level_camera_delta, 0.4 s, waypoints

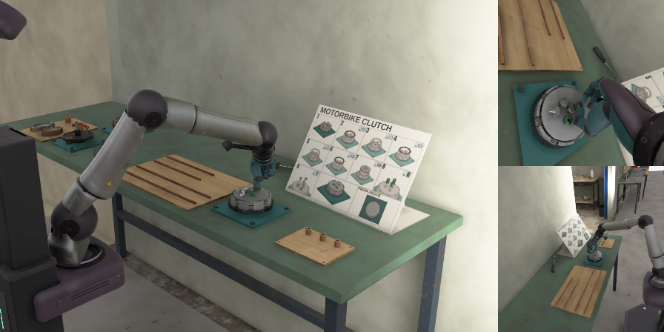R 26 727 1709, 0 100 0, -1 0 100, 1, tips 17 36 105, 18 61 108, 6 43 71, -10 40 63, -21 39 56. Base. Camera 787, 0 36 93, 100 0 0

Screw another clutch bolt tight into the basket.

R498501497499592500499t501506497i502491495m500500495r500500495l501501497 B499500500
